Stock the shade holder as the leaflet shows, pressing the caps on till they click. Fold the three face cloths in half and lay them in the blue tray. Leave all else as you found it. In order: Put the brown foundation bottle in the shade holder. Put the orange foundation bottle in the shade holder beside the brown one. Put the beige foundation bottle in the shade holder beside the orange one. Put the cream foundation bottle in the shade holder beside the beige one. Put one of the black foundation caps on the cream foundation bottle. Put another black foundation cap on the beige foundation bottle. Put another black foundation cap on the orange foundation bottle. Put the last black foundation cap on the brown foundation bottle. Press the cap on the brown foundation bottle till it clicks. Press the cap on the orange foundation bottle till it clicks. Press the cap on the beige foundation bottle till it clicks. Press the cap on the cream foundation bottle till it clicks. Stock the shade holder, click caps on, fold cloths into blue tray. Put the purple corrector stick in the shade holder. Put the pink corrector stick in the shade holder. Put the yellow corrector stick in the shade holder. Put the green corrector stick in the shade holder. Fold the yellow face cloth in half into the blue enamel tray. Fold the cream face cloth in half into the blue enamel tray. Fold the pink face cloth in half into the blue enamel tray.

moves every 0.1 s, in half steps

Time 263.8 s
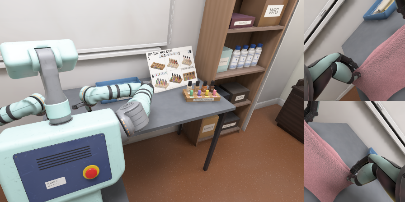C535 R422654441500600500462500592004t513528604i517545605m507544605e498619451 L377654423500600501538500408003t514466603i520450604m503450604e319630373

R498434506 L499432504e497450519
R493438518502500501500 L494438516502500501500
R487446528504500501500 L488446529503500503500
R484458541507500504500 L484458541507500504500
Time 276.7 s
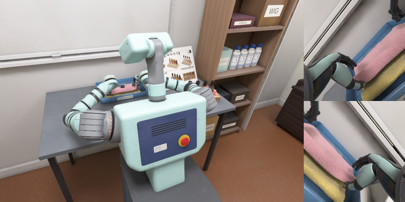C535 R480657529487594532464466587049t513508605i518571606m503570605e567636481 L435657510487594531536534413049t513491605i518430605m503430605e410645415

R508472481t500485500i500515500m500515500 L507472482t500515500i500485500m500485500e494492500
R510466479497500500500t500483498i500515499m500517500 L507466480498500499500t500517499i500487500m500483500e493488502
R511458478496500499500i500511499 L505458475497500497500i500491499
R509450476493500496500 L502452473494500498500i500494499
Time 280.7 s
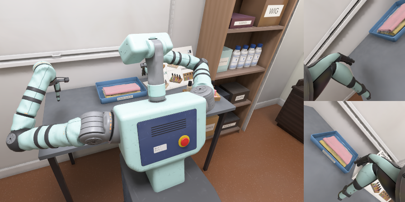C535 R498621487500600500462500592080t513489603i518587605m503589605e576599486 L384628444500600501539500408081t513511603i518413605m503411605e382630366

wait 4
R504498498 L504496498
hold
L503496500
R503496497
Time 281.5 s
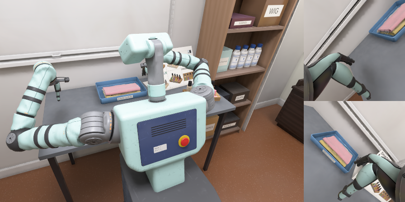C535 R498621487500600500462500592080t513489603i518587605m503589605e576599486 L384628445500600500539500408081t513511603i518413605m503411605e381630366

hold
hold
hold
hold
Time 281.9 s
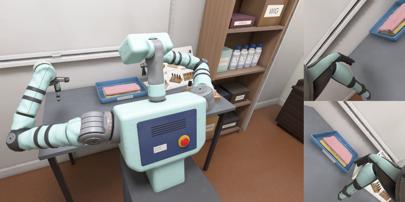C535 R498621486500600500462500592080t513489603i518587605m503589605e576599486 L384628445500600500539500408081t513511603i518413605m503411605e381630366

hold
hold
hold
hold
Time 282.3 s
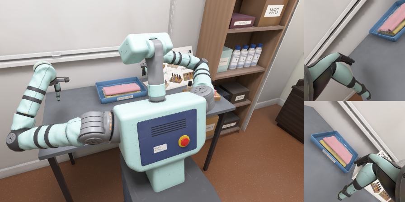C535 R498621486500600500462500592080t513489603i518587605m503589605e576599486 L384628445500600500539500408081t513511603i518413605m503411605e381630366

done
